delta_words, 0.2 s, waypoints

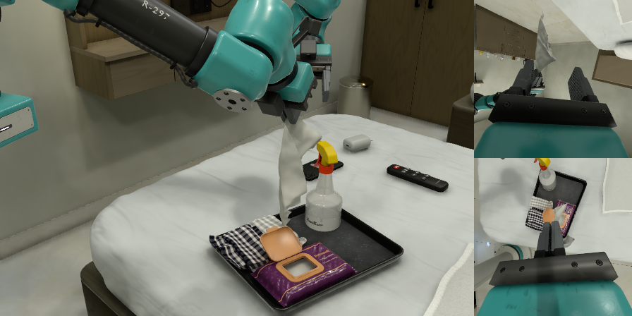R 84 289 769, 31 79 53, 86 0 -51, 2. L 133 317 947, -7 58 -81, 100 1 -8, 61. Camera 1170, -1 44 90, 100 2 0

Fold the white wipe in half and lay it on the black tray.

R near 1 open 1 L left 1 up 4 near 29 tipaway 1 cw 7
